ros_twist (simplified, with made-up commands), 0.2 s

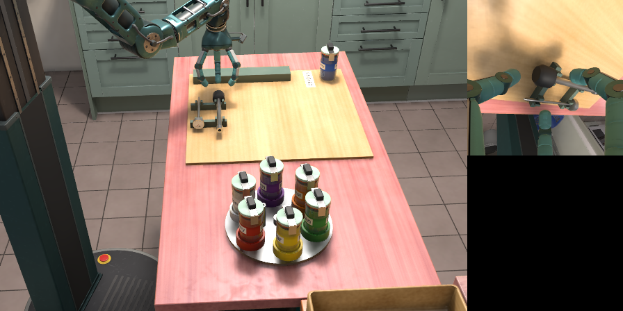R 325 367 81, 11 -39 -92, 24 -88 40, 70, tips 0 -43 152, 37 22 153, -37 21 152. Base. Camera 721 -1075 962, -19 77 -61, 97 23 -2

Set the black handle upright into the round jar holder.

twist: {linear: {x: 0.004, y: -0.016, z: -0.036}, angular: {x: 0.00, y: 0.00, z: 0.00}}
gripper: {position: 0.060}
thumb: {thumb_x: 0.000, thumb_y: 0.025, thumb_z: 0.000}
index: {index_x: -0.023, index_y: -0.013, index_z: 0.001}
middle: {middle_x: 0.021, middle_y: -0.010, middle_z: 0.005}
cmd_vel: {linear: {x: 0.000, y: 0.000}, angular: {z: 0.00}}
